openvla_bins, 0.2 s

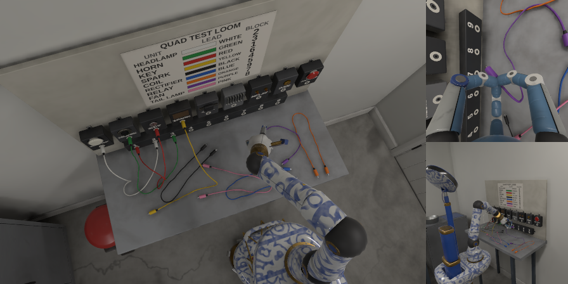R 192 -22 1152, 19 -36 91, -20 90 39, 0, tips 0 -6 131, 8 4 134, -8 3 134. Base. Camera 1225, 0 -32 -95

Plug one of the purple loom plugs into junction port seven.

123 124 142 134 119 98 28 128 128 128 128 128 128 128 128 128 128 128 128
